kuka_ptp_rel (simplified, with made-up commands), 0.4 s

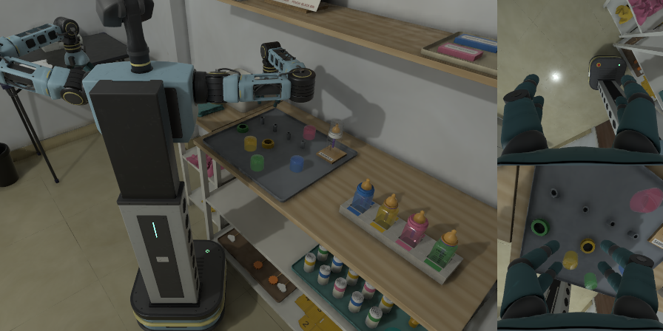R joints 72 97 -70 118 93 -92 135, 360 -426 190, -1 0 -100, -40 -92 1, 56, tips 19 -36 131, 19 36 131, -19 36 131, -19 -36 131. L joints 21 106 -2 129 -66 95 -54, 329 341 289, 0 0 -100, 0 -100 0, 112, tips 19 66 131, 19 -66 131, -19 -66 131, -19 66 131. Torso joints 723. Base. Camera -974 -339 893, 78 0 -62, 0 -100 0

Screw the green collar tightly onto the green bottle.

R: PTP_REL {A1 -2.05, A2 -14.83, A3 0.22, A4 -0.53, A5 -5.09, A6 -0.90, A7 -3.03}
R: GRIP(55.9)
L: PTP_REL {A1 0.12, A2 0.01, A3 -0.06, A4 0.06, A5 0.03, A6 0.01, A7 0.03}
